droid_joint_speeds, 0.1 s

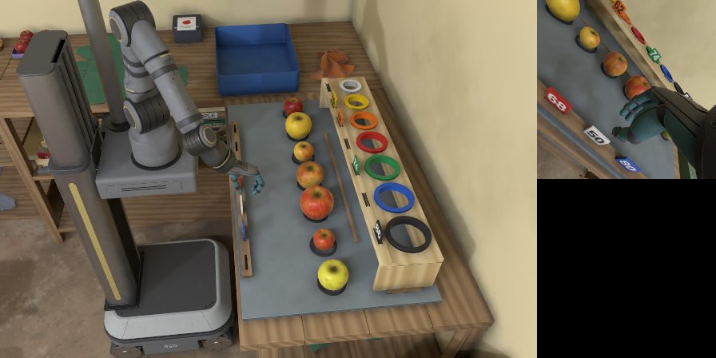R joints 56 -2 1 139 61 34 -105, 315 -204 104, 1 -2 -100, 100 0 1, 22, tips 13 22 104, 17 56 105, 3 57 106. Torso joints 512. Base. Camera 279 -1105 1028, 7 71 -70, 99 -10 0

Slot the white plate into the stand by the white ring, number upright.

[0.01, 0.16, -0.03, 0.04, 0.27, -0.04, -0.33, 0.73, 0.000, 0.000, 0.000, 0.000, 0.000, 0.000, 0.000, 0.000, 0.000, 0.000, 0.000, 0.000, 0.00]
